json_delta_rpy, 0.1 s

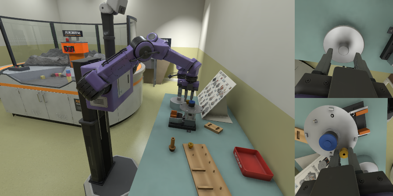R 525 67 152, 0 0 -100, -99 10 0, 23. L 469 261 116, 0 0 -100, 0 -100 0, 57. Base. Camera 466 -782 507, -22 89 -40, 97 24 2

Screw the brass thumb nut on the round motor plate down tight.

{"right": {"grip": 0.41}}
